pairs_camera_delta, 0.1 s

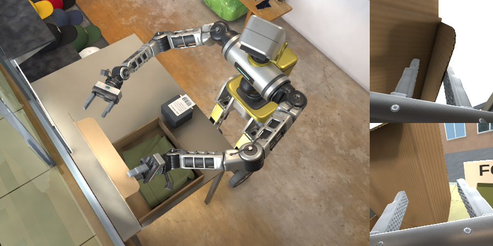R -362 -51 1276, -41 79 -45, -91 -38 16, 75. L -185 181 1056, -69 20 -70, 43 -65 -62, 36. Base. Camera 1403, 5 -47 -88

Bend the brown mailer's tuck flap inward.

R: position x=+0 y=+1 z=+0 | L: position x=-4 y=+8 z=+5 rotation rx=-1.8 ry=-3.0 rz=+0.9 grip=-1
